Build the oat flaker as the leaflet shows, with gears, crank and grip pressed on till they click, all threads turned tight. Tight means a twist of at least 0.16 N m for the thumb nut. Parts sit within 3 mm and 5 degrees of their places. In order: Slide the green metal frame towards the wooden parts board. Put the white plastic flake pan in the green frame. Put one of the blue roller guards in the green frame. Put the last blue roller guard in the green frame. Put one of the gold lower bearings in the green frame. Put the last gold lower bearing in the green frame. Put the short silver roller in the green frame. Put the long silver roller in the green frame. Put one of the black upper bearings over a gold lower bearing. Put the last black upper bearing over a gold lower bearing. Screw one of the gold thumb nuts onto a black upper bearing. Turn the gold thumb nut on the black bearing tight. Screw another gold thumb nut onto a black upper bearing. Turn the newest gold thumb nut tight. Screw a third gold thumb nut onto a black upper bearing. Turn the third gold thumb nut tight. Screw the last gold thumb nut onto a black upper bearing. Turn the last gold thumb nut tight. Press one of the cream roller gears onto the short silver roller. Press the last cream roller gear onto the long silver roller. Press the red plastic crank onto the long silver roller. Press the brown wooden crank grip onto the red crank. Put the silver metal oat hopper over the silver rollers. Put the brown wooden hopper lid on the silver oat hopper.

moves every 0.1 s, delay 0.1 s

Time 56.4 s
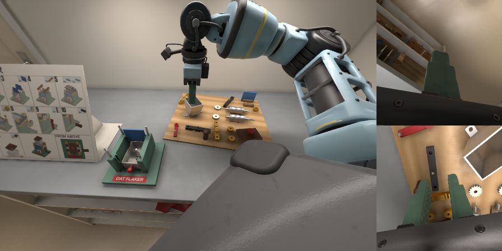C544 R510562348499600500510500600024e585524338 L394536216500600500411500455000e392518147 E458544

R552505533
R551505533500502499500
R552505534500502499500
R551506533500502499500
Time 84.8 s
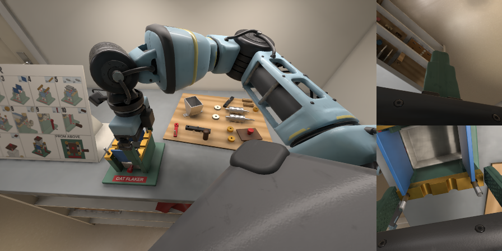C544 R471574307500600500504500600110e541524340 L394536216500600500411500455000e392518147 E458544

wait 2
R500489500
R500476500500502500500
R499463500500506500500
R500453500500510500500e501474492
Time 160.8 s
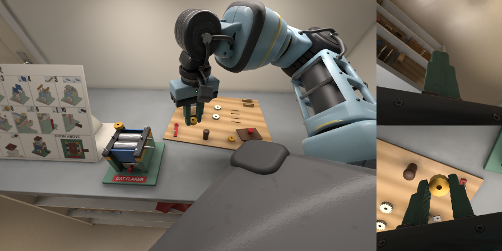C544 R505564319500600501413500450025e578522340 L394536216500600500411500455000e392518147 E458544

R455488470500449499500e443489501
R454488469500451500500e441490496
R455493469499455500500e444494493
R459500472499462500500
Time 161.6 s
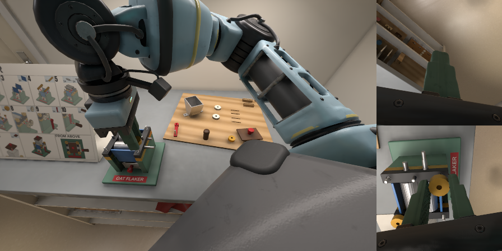C544 R472559297501600500515500401025e536518337 L394536216500600500411500455000e392518147 E458544

hold
hold
R500507501
R500513501
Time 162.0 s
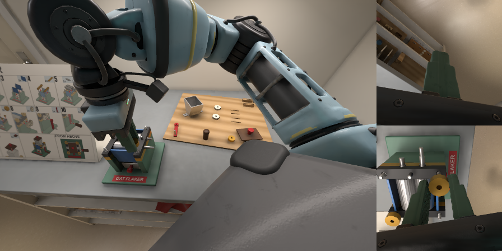C544 R471560296500600500517500402025e535518337 L394536216500600500411500455000e392518147 E458544

R500514500
R500511500500504500500
R500506500500523500500e501496499
R500502500500544500500e503490498
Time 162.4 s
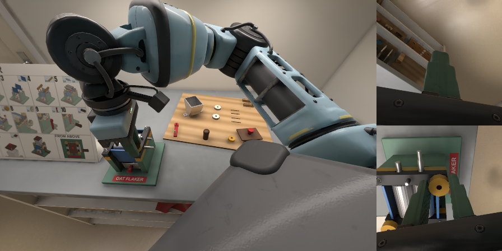C544 R471565297500600500515500401025e535521338 L394536216500600500411500455000e392518147 E458544

R500502500500554500500
R500502500500555500500e503489497
R500502500500556500500
R500502500500556500500
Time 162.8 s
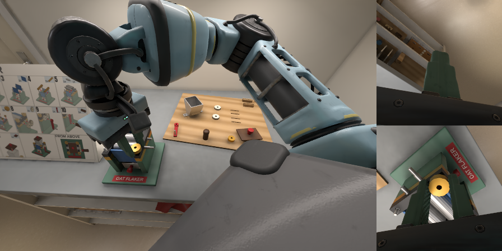C544 R471565297501600500445500417025e536516337 L394536216500600500411500455000e392518147 E458544

R500502500500556500500e503487496
R500501500501556500500
R499501500501556500500e503484494
R499501500500556501500
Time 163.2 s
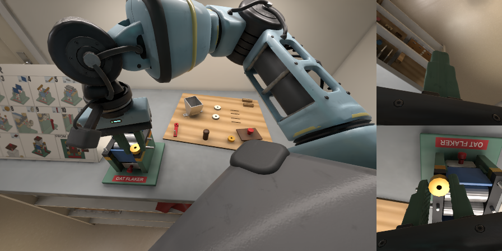C544 R471566297501600500401501487025e537511335 L394536216500600500411500455000e392518147 E458544

R499501500500556501500
R499501500500556500500e502485493
R499501500501555500500
R499501500501555501500
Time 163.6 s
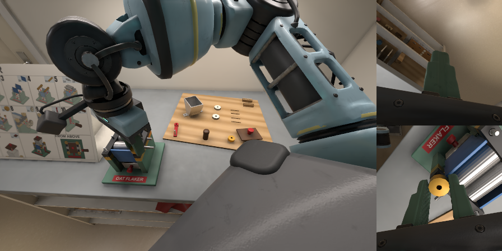C544 R471565297501600500425501566025e539505332 L394536216500600500411500455000e392518147 E458544

R499501500500555501500e502485491
R499501500501556500500
R499501500501556500500
R499501500501555501500e502483489
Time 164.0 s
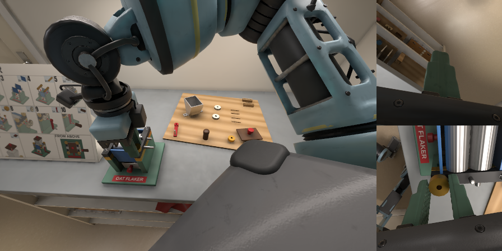C544 R471565297501600500499500600025e539498329 L394536216500600500411500455000e392518147 E458544

R499501500501555501500
R499501500501556500500e500481485
R499501500500555500500
R499501500500555500500e500481483
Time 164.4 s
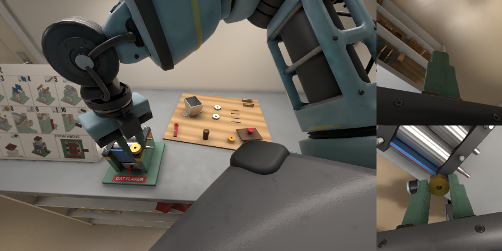C544 R471565297501600500574499567025e540491323 L394536216500600500411500455000e392518147 E458544

R500501500501555500500e499484485
R500501500501555500500e499493493
R500501500500556500500e500499499
R500501500500552501500e500500500
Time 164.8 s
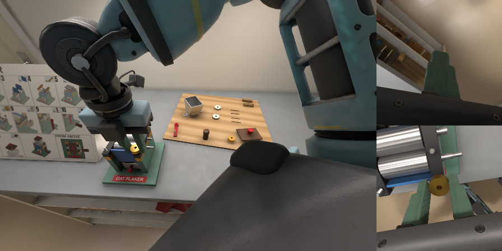C544 R471566297501600500599499489025e540485318 L394536216500600500411500455000e392518147 E458544

R500501500500532500500
R500501500500511500500
hold
hold
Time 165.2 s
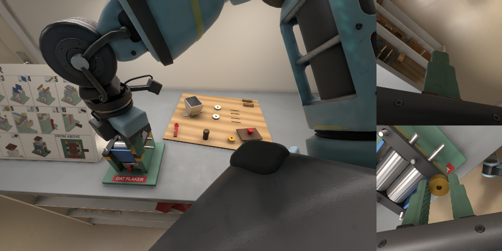C544 R471566297501600500582500443025e540485318 L394536216500600500411500455000e392518147 E458544

R500501500500500500510
R500501500500500500507
hold
hold
